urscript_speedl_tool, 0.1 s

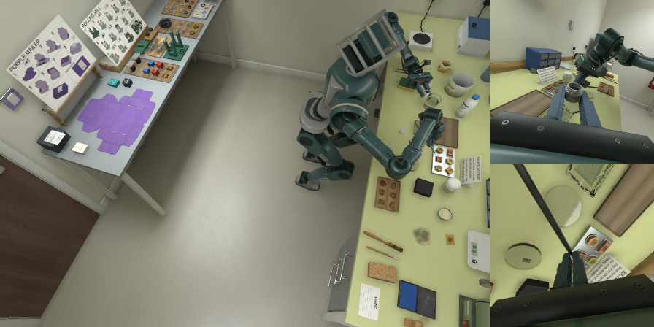R 819 1295 758, 34 93 -16, 85 -23 47, 5. L 827 1209 1004, 11 6 -99, -99 0 -11, 24. Base. Camera 2184, -7 88 47, 100 8 0

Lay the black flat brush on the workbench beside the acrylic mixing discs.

speedl(in_tool([0.039, -0.033, 0.004, 0.03, -0.49, -0.52]), a=5) # right
rq_move(254) # right
speedl(in_tool([0.000, 0.000, 0.000, 0.00, 0.00, 0.00]), a=5) # left
rq_move(255) # left
set_base([0.000, 0.000, 0.00])
